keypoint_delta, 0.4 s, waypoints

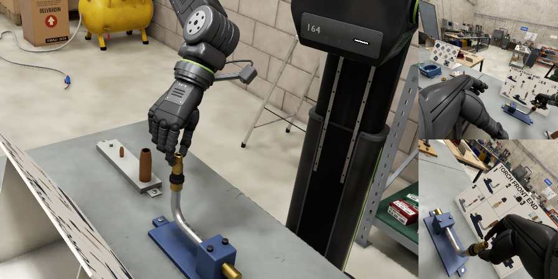R -17 396 638, 0 100 1, -52 1 -86, 10, tips 12 24 105, 14 55 105, 6 37 62, -8 34 55, -18 33 49. L 400 169 629, -75 63 18, 19 -6 98, 81, tips 13 10 103, 18 -89 104, 3 -89 105, -11 -90 102, -24 -88 86. Base. Camera 570, 4 49 87, 100 -9 0

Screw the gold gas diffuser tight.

R502515501500500504496500496t501498500i499501500m500500500r500500500l500500500 L500500500500500500500500500 B500500500
